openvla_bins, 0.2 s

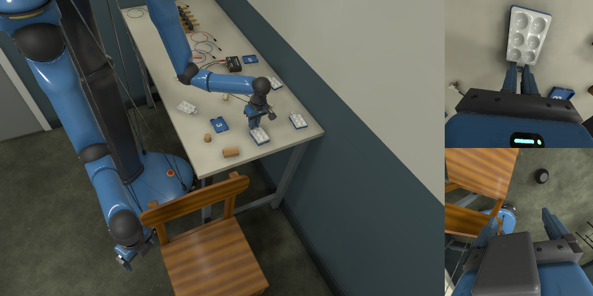R -258 327 913, -6 60 80, -56 64 -52, 94. L 138 -102 1304, -5 60 80, -89 34 -31, 14. Base. Camera 1000, 6 -60 -80

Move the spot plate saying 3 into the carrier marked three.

128 128 128 128 128 128 255 129 120 117 128 128 128 0 128 128 128
